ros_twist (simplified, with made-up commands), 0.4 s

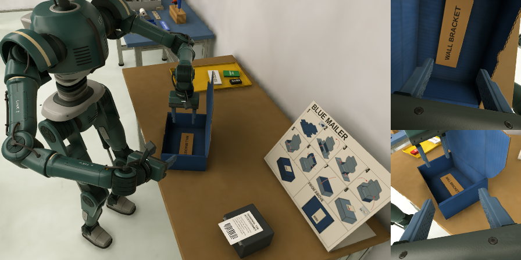R 535 -206 1045, 0 93 -37, 100 1 0, 65. L 476 54 981, 1 0 -100, -92 -38 -1, 64. Base. Camera 904 -804 1763, -30 69 -66, 90 44 4

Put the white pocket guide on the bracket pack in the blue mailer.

right_twist: {linear: {x: 0.000, y: 0.000, z: 0.000}, angular: {x: 0.00, y: 0.00, z: 0.00}}
right_gripper: {position: 0.065}
left_twist: {linear: {x: -0.164, y: 0.210, z: 0.034}, angular: {x: -0.01, y: 0.01, z: 0.03}}
left_gripper: {position: 0.081}
cmd_vel: {linear: {x: 0.000, y: 0.000}, angular: {z: 0.000}}
